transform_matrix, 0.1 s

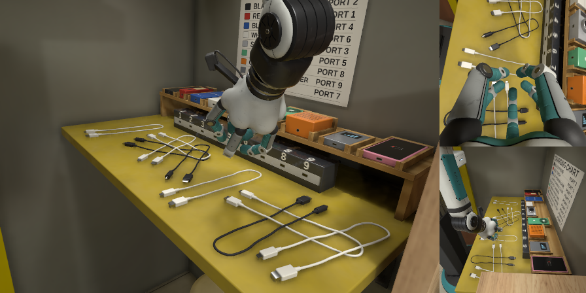R 405 -192 123, 24 60 -77, 79 -58 -20, 32, tips 0 -24 146, 23 -7 146, 14 19 147, -14 19 146, -23 -7 146. Base. Camera 28 -582 300, 62 71 -34, 77 -64 5
matrix: 0.563 0.790 0.242 0.405 0.556 -0.579 0.596 -0.192 0.611 -0.201 -0.766 0.123; gripper: 0.032; thumb: 0.000 -0.024 0.146; index: 0.023 -0.007 0.146; middle: 0.014 0.019 0.147; ring: -0.014 0.019 0.146; little: -0.023 -0.007 0.146
base: 0.000 0.000 0.000

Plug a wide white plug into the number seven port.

matrix: 0.464 0.873 0.150 0.401 0.640 -0.448 0.624 -0.205 0.612 -0.194 -0.767 0.103; thumb: 0.000 -0.023 0.146; index: 0.022 -0.007 0.146; middle: 0.015 0.019 0.147
